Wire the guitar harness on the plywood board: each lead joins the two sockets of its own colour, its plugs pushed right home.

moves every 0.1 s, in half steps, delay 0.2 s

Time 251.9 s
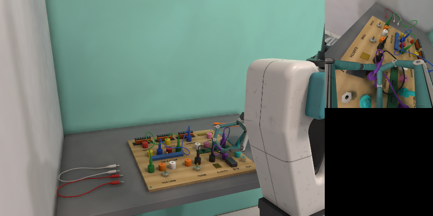C518 R551620472427568487482500598004t500487665i505505666m497505666e679531448

R510498497500500494500
R511498500501500492500
R513496501501500492500
R513496501502500490500
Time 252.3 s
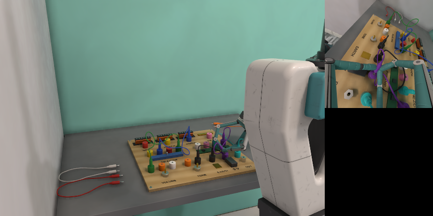C518 R552620472430570487482500598004t500487665i505505666m497505666e680531448

R513498499502500490500t500515492i484489488m514488488
R513500499502500490500
R512500498503500493500m514488487
R512502498502500494500
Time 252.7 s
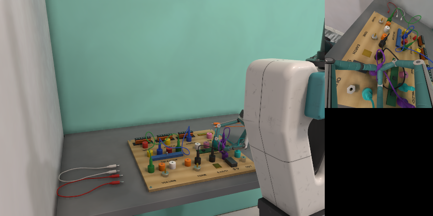C518 R554620473434574488482500598004t500489664i506505667m498505667e680530447

R508502497502500494500e500492500
R505504498
R503506497
R503508497
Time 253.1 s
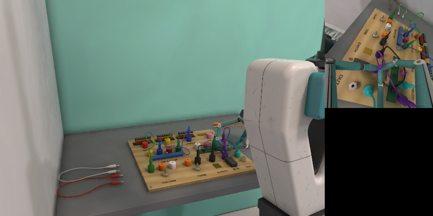C518 R556620473436576489482499598005t500489664i507506667m499506667e680530447

R501510496
R501512496
R500510496
R500506496
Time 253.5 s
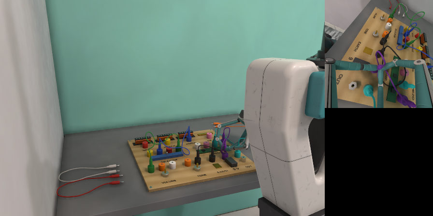C518 R556620473437577489482499598005t500489663i507506667m499506667e680529448

hold
Rt500513494
hold
hold
R500504496499500497500t500512495i484489489m511489489
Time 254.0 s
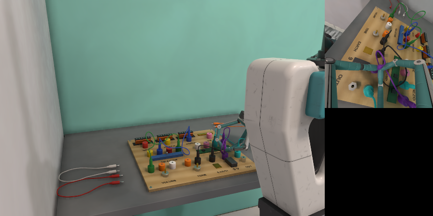C518 R556621473437577489482499598005t500489663i507506667m499506667e679529448

R500504496499500493500t500506499i492494494m503494494
R500504494498500488500t500499503i502499499m492500499
R500502494500500483500t500496504i505501500m489502500
R499498493504500474500i506501501m488501500
R497492492509500463500t500497502m493501501
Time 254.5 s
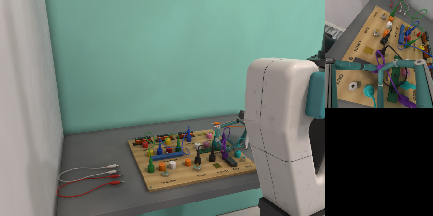C518 R556621473438578489482500598005t500489664i507506667m499506667e678529449

R496486494509500456500t500499501m498500501
R498484495511500452500
R499482497511500452500t500501499e431462554
R500482496510500454500
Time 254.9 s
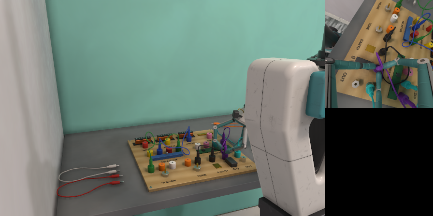C518 R557622472452587490482501598017t500485668i513507667m486508667e673527454

R500480496510500454500
R500480496509500456500
R499482497507500462500
R499486497506500470500
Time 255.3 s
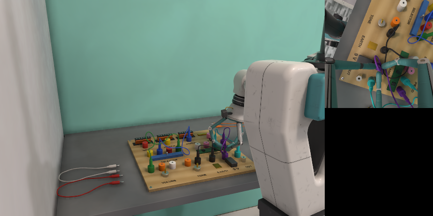C518 R559620472480598496482501598017t500486667i513507667m487507668e660520464

R501490498503500482500
hold
hold
hold
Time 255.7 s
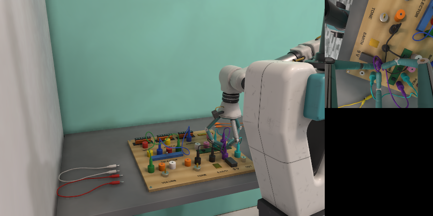C518 R560618472499600499482501598017t500486667i513507667m487507668e647515470

hold
R496496499t500502500i498499500m503498499
R496492499t500505500i496498500m505497499
hold
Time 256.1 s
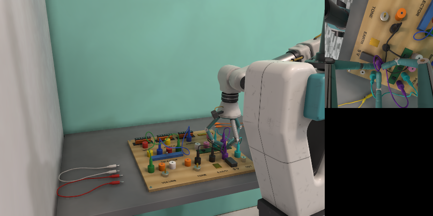C518 R560618472500600499482501598017t500486667i513507667m487507668e647515470

R499496497t500505500i496498500m504498500
R499500497t500505500i496498500m504498500
R499504497t500505500i496498500
Rt500499500i501500500m504498500
